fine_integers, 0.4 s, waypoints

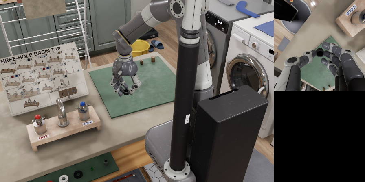R 457 104 187, 1 -1 -100, 77 63 0, 23, tips 0 -22 176, 30 17 177, 0 24 179, -30 17 177. Base. Camera -586 558 1054, 71 -35 -61, -45 -89 -2
45732,10428,18733,13387,28313,-22,2272,0,-2194,17571,3035,1709,17709,0,2408,17891,-3034,1734,17692,0,0,0

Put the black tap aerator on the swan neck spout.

41981,19683,21500,11133,29397,-56,748,0,-1874,17456,3034,1735,17706,0,1593,17679,-3034,1704,17696,2,2,-2
